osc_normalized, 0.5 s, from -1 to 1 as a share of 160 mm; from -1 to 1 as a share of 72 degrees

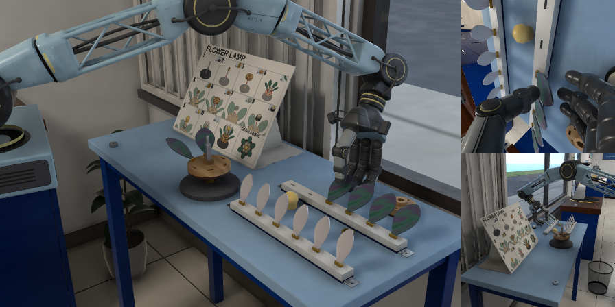R 800 -219 76, -57 -30 -77, 75 22 -63, 27, tips 0 -9 174, 30 50 178, 0 42 178, -30 50 178. Base. Camera 132 -1178 640, 34 85 -40, 92 -38 -3

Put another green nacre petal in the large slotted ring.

[0.000, 0.000, 0.000, 0.000, 0.000, 0.000, 1.00, 0.000, 0.039, -0.021, 0.000, 0.000, 0.000, 0.000, -0.108, -0.012, 0.000, 0.000, 0.000, 0.000, 0.000, 0.000]
